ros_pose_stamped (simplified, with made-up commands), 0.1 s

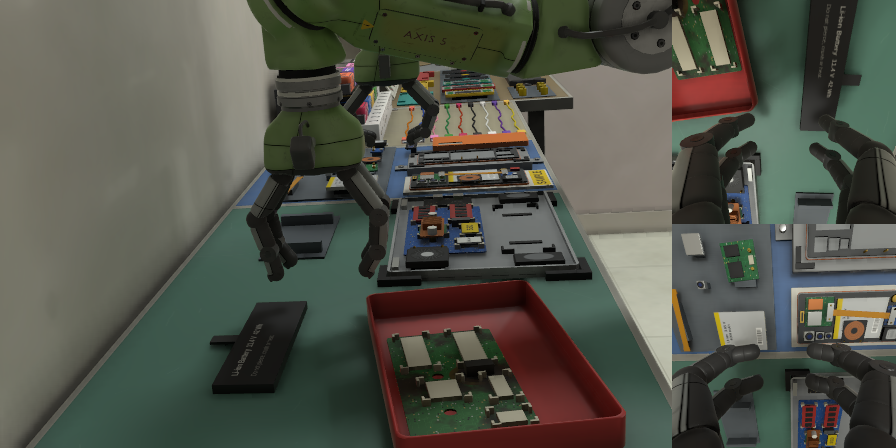R 484 -163 74, 0 0 -100, -100 2 0, 45, tips 19 -31 131, 18 30 131, -18 30 130, -18 -30 130. L 531 284 59, -1 0 -100, 100 -1 -1, 71, tips 18 46 147, 18 -41 147, -18 -40 147, -18 39 147. Base. Camera 419 1044 324, 12 -95 -29, -99 -10 -8
right_pose: {position: {x: 0.4842, y: -0.1627, z: 0.0744}, orientation: {x: -0.702, y: 0.712, z: -0.001, w: 0.000}}
right_gripper: {position: 0.0453}
right_thumb: {thumb_x: 0.0186, thumb_y: -0.0308, thumb_z: 0.1306}
right_index: {index_x: 0.0184, index_y: 0.0305, index_z: 0.1308}
right_middle: {middle_x: -0.0184, middle_y: 0.0302, middle_z: 0.1304}
right_ring: {ring_x: -0.0184, ring_y: -0.0305, ring_z: 0.1304}
left_pose: {position: {x: 0.5309, y: 0.2843, z: 0.0590}, orientation: {x: -0.712, y: -0.702, z: 0.004, w: 0.001}}
left_gripper: {position: 0.0711}
left_thumb: {thumb_x: 0.0185, thumb_y: 0.0464, thumb_z: 0.1470}
left_index: {index_x: 0.0184, index_y: -0.0408, index_z: 0.1467}
left_middle: {middle_x: -0.0184, middle_y: -0.0400, middle_z: 0.1469}
left_ring: {ring_x: -0.0184, ring_y: 0.0392, ring_z: 0.1468}
base: {forward: 0.0000, left: 0.0000, turn_left: 0.000}

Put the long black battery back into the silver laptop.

right_pose: {position: {x: 0.4843, y: -0.1627, z: 0.0744}, orientation: {x: -0.702, y: 0.712, z: -0.001, w: 0.000}}
right_thumb: {thumb_x: 0.0186, thumb_y: -0.0307, thumb_z: 0.1313}
right_index: {index_x: 0.0184, index_y: 0.0306, index_z: 0.1307}
right_middle: {middle_x: -0.0184, middle_y: 0.0303, middle_z: 0.1303}
right_ring: {ring_x: -0.0184, ring_y: -0.0306, ring_z: 0.1304}
left_pose: {position: {x: 0.5639, y: 0.3218, z: 0.0580}, orientation: {x: -0.712, y: -0.702, z: -0.002, w: 0.000}}
left_gripper: {position: 0.0593}
left_thumb: {thumb_x: 0.0185, thumb_y: 0.0374, thumb_z: 0.1470}
left_index: {index_x: 0.0184, index_y: -0.0370, index_z: 0.1467}
left_middle: {middle_x: -0.0184, middle_y: -0.0370, middle_z: 0.1469}
left_ring: {ring_x: -0.0184, ring_y: 0.0373, ring_z: 0.1468}
base: {forward: 0.0001, left: -0.0001, turn_left: 0.000}
